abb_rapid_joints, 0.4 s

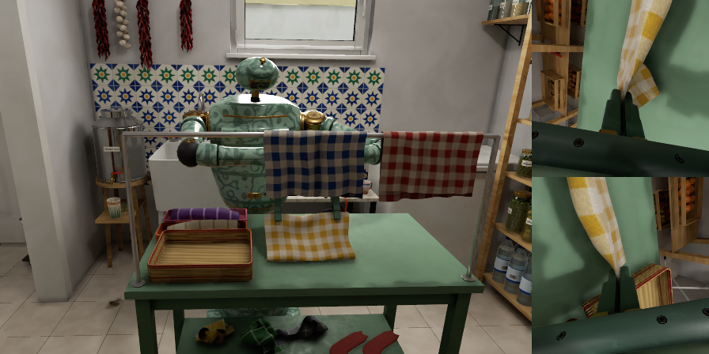R joints 91 1 -91 93 83 -111 37, 524 68 118, 57 -1 -82, 82 0 57, 2. L joints 74 59 -71 125 77 -96 4, 519 256 121, 56 1 -83, -83 0 -56, 3. Torso joints 301. Base. Camera 1602 -26 596, -95 5 -30, 4 100 2
T_ROB_R: MoveAbsJ [90.8,1.3,-90.7,92.7,83.3,-110.7,37.5], vmax, fine, tool0;
T_ROB_R: g_MoveTo 2.5;
T_ROB_L: MoveAbsJ [74.2,59.3,-70.7,124.7,76.9,-96.1,3.7], vmax, fine, tool0;
T_ROB_L: g_MoveTo 2.5;
Set_torso [300.7];
Set_base [0.0,0.0,0.0];

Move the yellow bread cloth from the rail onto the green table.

T_ROB_R: MoveAbsJ [88.5,1.4,-93.3,96.9,83.8,-111.9,42.9], vmax, fine, tool0;
T_ROB_R: g_MoveTo 3.9;
T_ROB_L: MoveAbsJ [70.2,61.7,-72.6,129.5,73.9,-95.5,6.9], vmax, fine, tool0;
T_ROB_L: g_MoveTo 4.7;
Set_base [-0.1,-0.1,0.0];
